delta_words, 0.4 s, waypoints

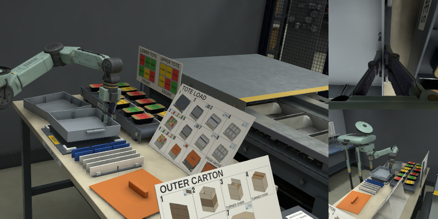R -193 666 1642, -4 100 -6, 83 6 55, 4. Base. Camera 1549, 3 34 94, 100 -9 0

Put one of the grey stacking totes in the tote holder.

R down 3 ccw 1 close 4 B500500500
